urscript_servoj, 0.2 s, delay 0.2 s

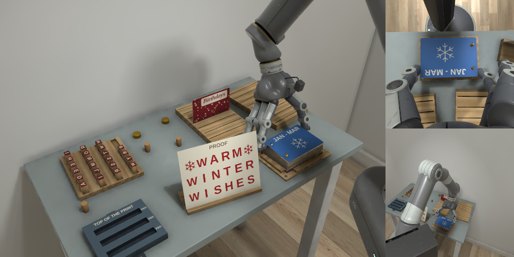R joints 59 34 -4 107 -22 76 -117, 241 -371 53, -24 36 -90, 84 55 0, 133, tips 0 -80 176, 30 113 167, 0 76 178, -30 111 167. Torso joints 699. Base. Camera 445 464 692, 5 -80 -60, -100 -4 -2
servoj([1.0331, 0.5972, -0.0682, 1.8601, -0.3829, 1.3245, -2.0426])
rq_move(33)
set_thumb([0.000, -0.080, 0.176])
set_index([0.030, 0.113, 0.167])
set_middle([0.000, 0.076, 0.178])
set_ring([-0.030, 0.111, 0.167])
set_torso([0.699])
set_base([0.000, 0.000, 0.0000])

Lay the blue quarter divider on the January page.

servoj([1.0323, 0.6020, -0.0674, 1.8635, -0.3785, 1.3128, -2.0372])
rq_move(27)
set_thumb([0.000, -0.082, 0.176])
set_index([0.030, 0.112, 0.167])
set_middle([0.000, 0.079, 0.178])
set_base([0.000, 0.000, -0.0001])
